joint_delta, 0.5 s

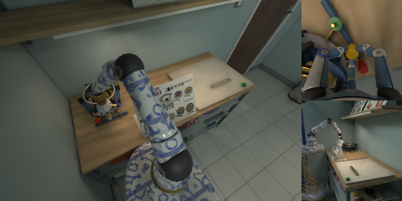R joints -2 50 23 94 -26 42 -84, 535 161 863, -1 0 -100, -52 85 1, 26, tips 0 -20 145, 19 11 145, -19 11 146. Torso joints 583. Base. Camera 9 118 1600, 55 -28 -79, -46 -89 0

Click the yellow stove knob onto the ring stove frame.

R503491503501503507498484t500519490i476486485m526485484 B500500500
